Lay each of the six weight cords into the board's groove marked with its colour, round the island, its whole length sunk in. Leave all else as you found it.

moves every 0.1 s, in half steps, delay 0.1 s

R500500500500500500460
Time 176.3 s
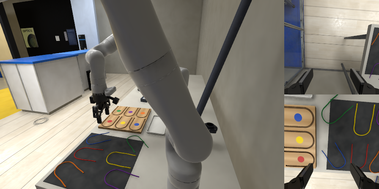C522 R448601422500600500477500403085e505480459 L419578282500600500523500597085e482467317

R500500500500504500460
R500502500500510500460
R503506499500518500460
R505510498500530500469
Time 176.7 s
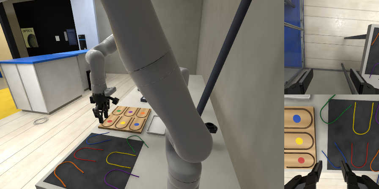C522 R448601422500600500472500404036e505480459 L419578282500600500523500597085e482467317

R506512496500542500500e512502475
R507512495500552500500e516502468
R509514495500558500500
R508516497500560500500
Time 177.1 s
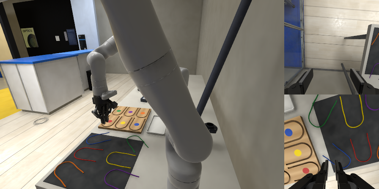C522 R450603421500600500441500419016e507481454 L419578282500600500523500597085e482467317

R508516497500560500500
R507514495500558500500
R507514495500558500500
R509514495500558500500
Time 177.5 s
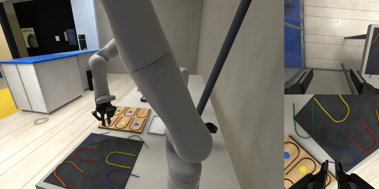C522 R451607420500600500411500454016e509482449 L419578282500600500523500597085e482467317

R508516497500558500500
R507516495500558500500e515506469
R506516496502560501500
R509514495502558501500
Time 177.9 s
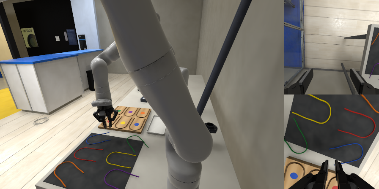C522 R453610419501600500400501498016e511483443 L419578282500600500523500597085e482467317

R508514497500558500500
R507514495499560502500
R509516495499560502500
R509516495500560500500
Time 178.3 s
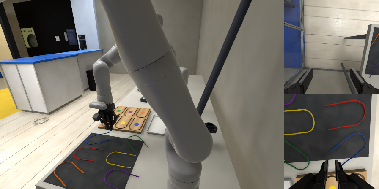C522 R455614418500600500410500543016e513485438 L419578282500600500523500597085e482467317

R508516497500562500500e513514468
R510516494500562500500e516516466
R509516495500560500500
R506514496500556500500
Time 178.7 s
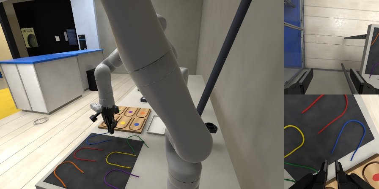C522 R457617417500600500440500580016e516488431 L419578282500600500523500597085e482467317

R506514496500548500500
R506510496500538500500
R503506499502524501500
R503504499502512501500
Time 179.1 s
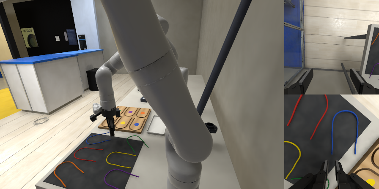C522 R458620416500600500470500595016e518490427 L419578282500600500523500597085e482467317

R500502500500506500500
R499500502
hold
hold
R486506498
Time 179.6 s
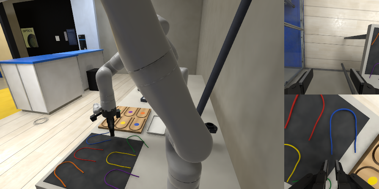C522 R458620416500600500474500597016e518490426 L419578282500600500523500597085e482467317

R474514494
R479530497
R488538497
R494534499
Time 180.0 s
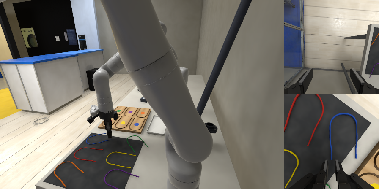C522 R454623415500600500474500596016e515494425 L419578282500600500523500597085e482467317

R496518500
hold
hold
R500502500
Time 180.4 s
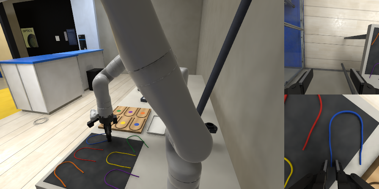C522 R453628415500600500474500596016e513497424 L419578282500600500523500597085e482467317

R500502500500500500483
hold
hold
hold
hold
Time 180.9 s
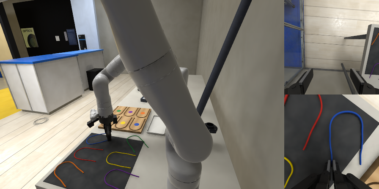C522 R453628415500600500474500596003e513497424 L419578282500600500523500597085e482467317

hold
hold
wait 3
R502494501
R502478501e512492499
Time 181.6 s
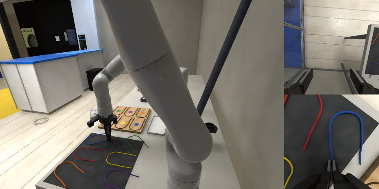C522 R453628415500600500474500596002e513497424 L419578282500600500523500597085e482467317

R500440500501498498500e522474509
R496404498502498496500
R496386498503500490500e507456546
R499386502505500485500e481462562
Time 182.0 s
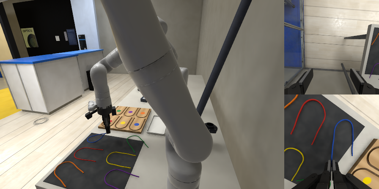C522 R453613415502600500473500596002e517491427 L419578282500600500523500597085e482467317

R496390509506500483500e467474564
R496400513505500480500e457490557
R495408515506500478500e452504550
R495410520507498481500e451508547
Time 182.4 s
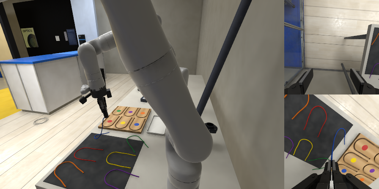C522 R453590417514599504473500596002e512485440 L419578282500600500523500597085e482467317

R495412524506494483500e451512545
R494414526506492483500e453518537
R496420531504490487500
R500430538503484490500
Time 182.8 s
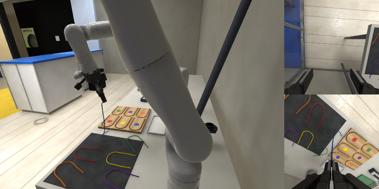C522 R452570421525596509468500595002e503486449 L419578282500600500523500597085e482467317

R508450539503478493500
R520472536502474496500
R533478529501474498500
R544468519500474500500
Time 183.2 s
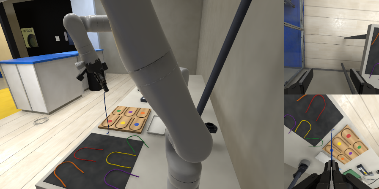C522 R455561430527595514452501588002e503484453 L419578282500600500523500597085e482467317

R557462512502474501500
R566460510502474501500
R577464510501474498500
R584470509501474498500
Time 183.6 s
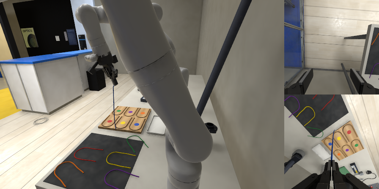C522 R468553432523595519436500577002e515474457 L419578282500600500523500597085e482467317

R582484509502474501500
R576498508500474500500
R565512513501474498500
R557522521501474498500
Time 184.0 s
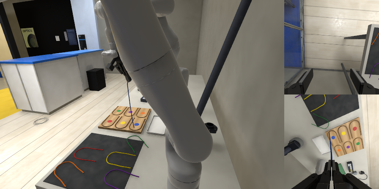C522 R486551434519595524422500562002e531465463 L419578282500600500523500597085e482467317

R551526529500474500500
R544524537499474502500
R539516548500476500500
R532508558500476500500
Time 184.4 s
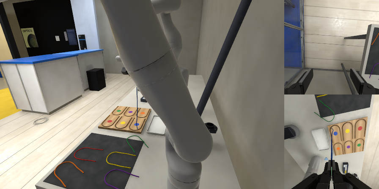C522 R496556440514595527412500547002e541460469 L419578282500600500523500597085e482467317

R528502562500478500500
R525500563500482500500
R523498562500486500500
R521498559500490500500
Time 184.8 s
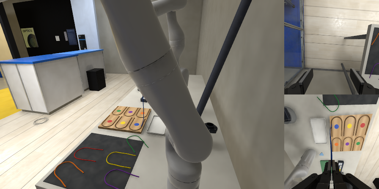C522 R503557455509595529405500530002e551457479 L419578282500600500523500597085e482467317

R513496551
R509494542
R504494529
R501494516
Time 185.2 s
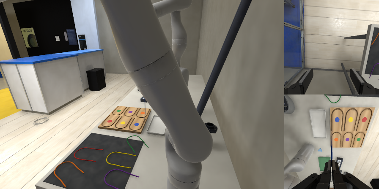C522 R506556466508595529404500528002e559455486 L419578282500600500523500597085e482467317

R500494509
R498496504
hold
hold
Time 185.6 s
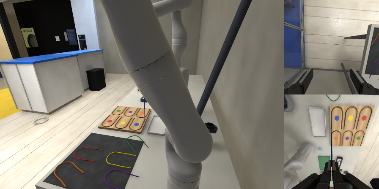C522 R506555467508595530404500528002e561455486 L419578282500600500523500597085e482467317

hold
hold
hold
hold
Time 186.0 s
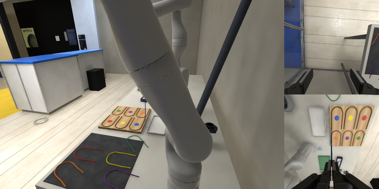C522 R506555467508595530404500528002e560455486 L419578282500600500523500597085e482467317

hold
hold
hold
hold
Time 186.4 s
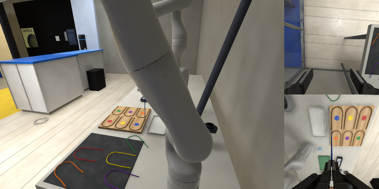C522 R506555467508595530404500528002e560455486 L419578282500600500523500597085e482467317

R498500490
R495498478
R494500471
R491504469
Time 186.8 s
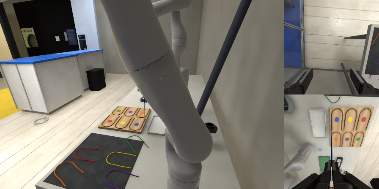C522 R505555464508595530404500528002e559455485 L419578282500600500523500597085e482467317

R489512468
R490520466
R491532463
R489540459
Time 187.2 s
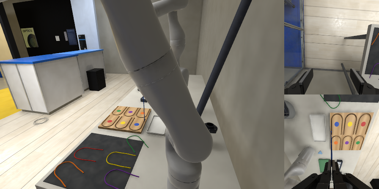C522 R503559457509595530404500528002e554456481 L419578282500600500523500597085e482467317

R487548454497500501500
R486554451495500502500
R486558447492500503500
R484558446490500502500e473512465
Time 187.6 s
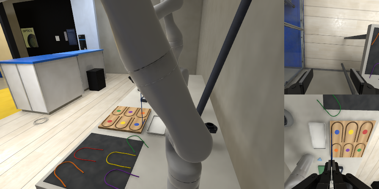C522 R500570446508596528404500528002e545458474 L419578282500600500523500597085e482467317

R479556448489498504500
R472556453488500506500
R458558467487500505500
R446558483485500504500
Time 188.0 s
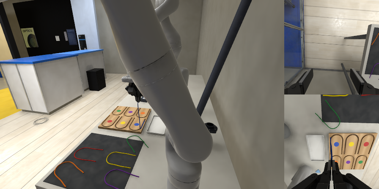C522 R494583435506598521404500528002e537462466 L419578282500600500523500597085e482467317

R442558505485500504500
R447556523487500505500
R456556541487500505500
R470556552487500505500
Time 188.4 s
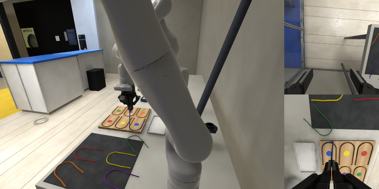C522 R483596437504599512404500527002e528465465 L419578282500600500523500597085e482467317

R491558560489500504500
R508558562489500504500
R516556559491500505500
R517554557492500503500
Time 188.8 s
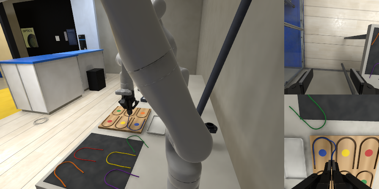C522 R481609450502600504404500527002e522467470 L419578282500600500523500597085e482467317

R517552553495500502500
R514550549
R510542538499500502500
R508532528
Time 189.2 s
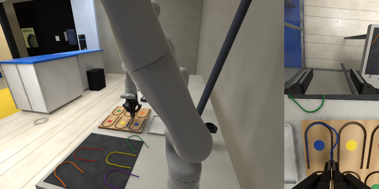C522 R485620461500600500404500527002e516469475 L419578282500600500523500597085e482467317

R507520519
R504512511
R502506505
hold
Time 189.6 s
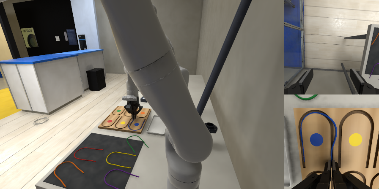C522 R486625464500600500404500527002e512471477 L419578282500600500523500597085e482467317

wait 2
R499500502
R500500504
R501500507
R502500505
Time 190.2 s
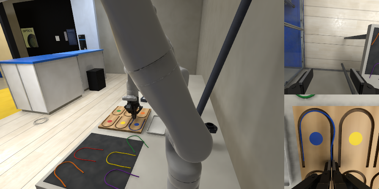C522 R486625465500600500404500527002e511471477 L419578282500600500523500597085e482467317

R501498503
hold
hold
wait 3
R499500497500500500510
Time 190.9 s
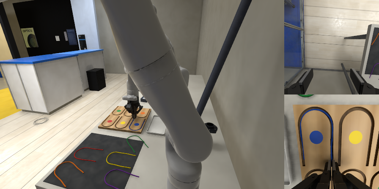C522 R486625466500600500404500527002e512471478 L419578282500600500523500597085e482467317

R499500497500500500507
hold
hold
hold
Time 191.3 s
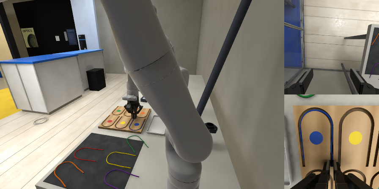C522 R486625465500600500404500527008e512471477 L419578282500600500523500597085e482467317

hold
R500488500500500500508
R501474498500502500500
R501460494500506500500
R503452488500512500500
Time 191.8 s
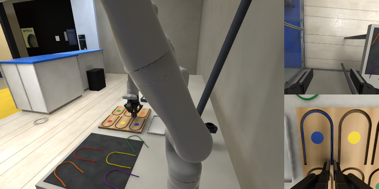C522 R486622465500600500404500528008e514469478 L419578282500600500523500597085e482467317

R506458474500524500500
R511470463500536500500
R516484452500548500500e532494447
R516496443500556500500e532500424
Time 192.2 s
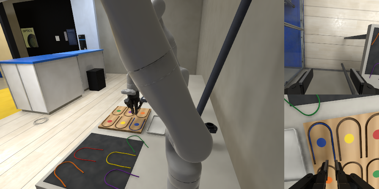C522 R488613460500600500410500545016e524465476 L419578282500600500523500597085e482467317

R518502440501558498500e531506417
R519500438500560500500e536508415
R520500436500562500500e545510415
R520500436500564500500e549516413
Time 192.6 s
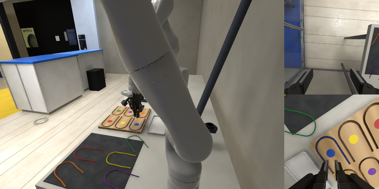C522 R491612447500600500439500579016e531466459 L419578282500600500523500597085e482467317

R520502434500564500500e555522409
R520502434500562500500e561526410
R520502441502556501500e560530418
R514500449502548501500e554530429
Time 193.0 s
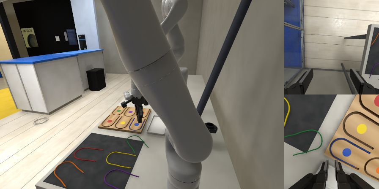C522 R496612433500600500484500599016e543470440 L419578282500600500523500597085e482467317

R514502453500544500500e547530440
R514502453500544500500e538526454
R515506454500546500500e533524460
R515508454500546500500e529526463
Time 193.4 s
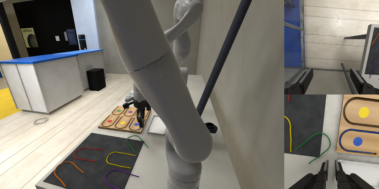C522 R499612421500600500521500598016e554476426 L419578282500600500523500597085e482467317

R515510454500544500500e529528463
R514512453500544500500e529530463
R513514455500546500500e527534462
R514516453498546499500e527534462
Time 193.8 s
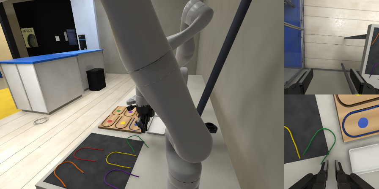C522 R502614411500600500553500585016e561482418 L419578282500600500523500597085e482467317

R514516453498546499500
R514516458500542500500
R513518464500536500500
R508516469500530500500e505516485
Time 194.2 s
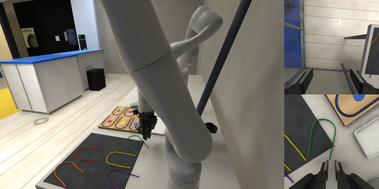C522 R505618401500600500579500561016e567490410 L419578282500600500523500597085e482467317

R506512478500522500500e495504496
R502506487498512499500e495498502
R502502496498504499500e496498500
R501500498e499498502
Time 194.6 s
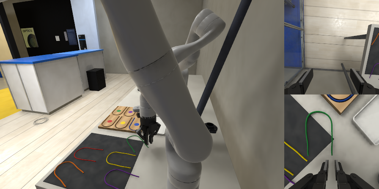C522 R506621396500600500589500546016e568493408 L419578282500600500523500597085e482467317

R500500500500500500500e499498502
hold
hold
R495506511500496500500
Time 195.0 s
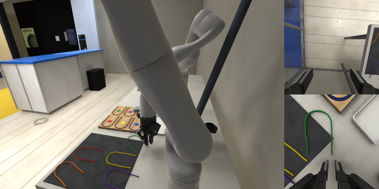C522 R507621396500600500589500546016e568493408 L419578282500600500523500597085e482467317

R490514522500494500500
R490528522500494500500
R496536513
R499532506
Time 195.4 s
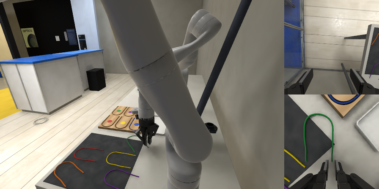C522 R505625399500600500587500550016e564493408 L419578282500600500523500597085e482467317

R499518502
R500508500
hold
R499502502
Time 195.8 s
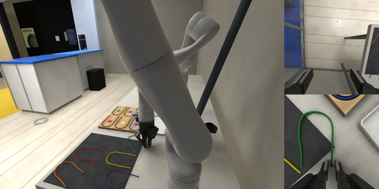C522 R505629400500600500587500550016e562495406 L419578282500600500523500597085e482467317

R499502502500500500492
R499502502500500500492
R500502500500500500492
R500502500500500500493
hold
